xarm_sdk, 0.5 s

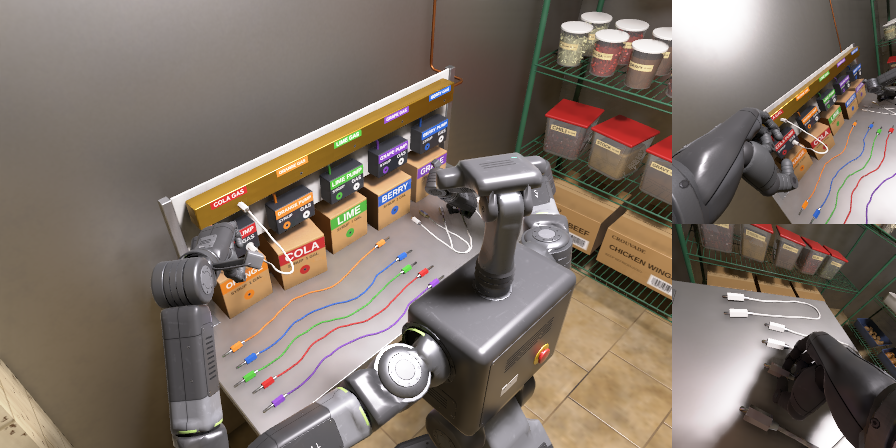R 477 -553 -1, 20 -14 -97, -58 -81 0, 2, tips 18 33 106, 19 57 107, 7 44 65, -10 40 58, -21 40 52. L 340 308 459, 21 -43 -88, -78 47 -41, 18, tips 17 -24 106, 17 -70 108, 6 -44 74, -10 -40 66, -22 -40 59. Base. Camera -322 581 1103, 61 -46 -64, -64 -77 -6
right.set_servo_cartesian([476.6, -553.0, -0.7, -180.0, -13.9, -35.6])
right.set_gripper_position(18)
right.move_thumb(17.6, 33.4, 106.4)
right.move_index(18.5, 57.0, 107.0)
right.move_middle(6.7, 43.9, 65.2)
right.move_ring(-9.6, 40.2, 58.3)
right.move_little(-21.4, 40.4, 52.5)
left.set_servo_cartesian([339.6, 308.1, 458.6, -155.0, -13.6, -127.1])
left.set_gripper_position(158)
left.move_thumb(16.6, -23.9, 106.0)
left.move_index(16.9, -69.7, 107.9)
left.move_middle(6.2, -43.7, 74.0)
left.move_ring(-9.9, -40.2, 66.2)
left.move_little(-21.9, -39.5, 59.1)
base.move(0.0, 0.0, 0.0)

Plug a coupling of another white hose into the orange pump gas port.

right.set_servo_cartesian([476.3, -548.4, 58.8, -180.0, -14.0, -35.6])
right.set_gripper_position(0)
right.move_thumb(18.6, 38.4, 103.5)
right.move_index(20.0, 51.1, 105.1)
right.move_middle(6.7, 44.9, 62.2)
right.move_ring(-9.7, 43.0, 55.6)
right.move_little(-21.4, 41.4, 50.5)
left.set_servo_cartesian([339.4, 308.2, 458.7, -155.0, -13.6, -127.1])
left.set_gripper_position(160)
left.move_thumb(16.5, -23.8, 105.9)
left.move_index(16.9, -70.0, 108.2)
left.move_middle(6.2, -43.7, 73.6)
left.move_ring(-10.0, -40.0, 65.8)
left.move_little(-21.7, -39.6, 59.2)
base.move(-0.1, 0.0, 0.0)
